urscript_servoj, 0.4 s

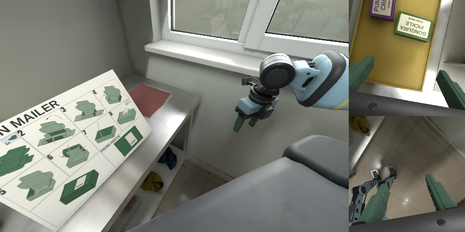R joints 119 84 -98 128 94 -91 44, 346 -386 1023, 0 1 -100, 0 -100 -1, 60. L joints 107 63 -89 83 104 -71 -36, 566 387 1018, 23 -33 -91, -81 -59 1, 102. Torso joints 471. Base. Head -22 45. Camera 145 -30 1393, 65 -27 -71, -38 -93 0
servoj([2.0854, 1.4604, -1.7157, 2.2274, 1.6341, -1.5956, 0.7679]) # right
rq_move(116) # right
servoj([1.8625, 1.0938, -1.5515, 1.4469, 1.8082, -1.2312, -0.6257]) # left
rq_move(18) # left
set_torso([0.471])
set_base([0.000, 0.000, 0.0000])
set_head([-0.3855, 0.7864])

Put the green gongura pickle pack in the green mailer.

servoj([2.0859, 1.4610, -1.7154, 2.2286, 1.6346, -1.5956, 0.7686]) # right
servoj([1.8485, 1.0009, -1.5599, 1.3799, 1.8534, -1.1564, -0.6624]) # left
set_base([0.000, 0.000, 0.0001])
